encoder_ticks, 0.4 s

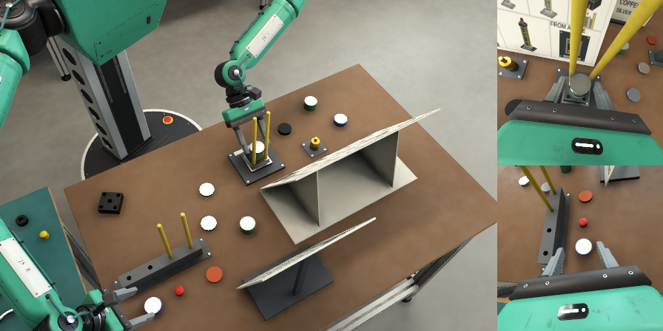R joints 79 56 -102 51 -34 74 -102, 678 -484 60, 11 70 -71, 98 -17 -1, 64. L joints 85 30 -109 115 28 -63 -91, 595 27 84, 67 -24 -71, -33 -94 1, 56. Torso joints 604. Camera 1061 -548 1080, -36 42 -83, 76 65 0
2950,2684,883,2624,1665,2885,890,64,3014,2384,810,3362,2369,1329,1008,56,604

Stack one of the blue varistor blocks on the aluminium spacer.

2927,2659,889,2603,1666,2871,873,64,3014,2384,810,3362,2368,1329,1008,56,604
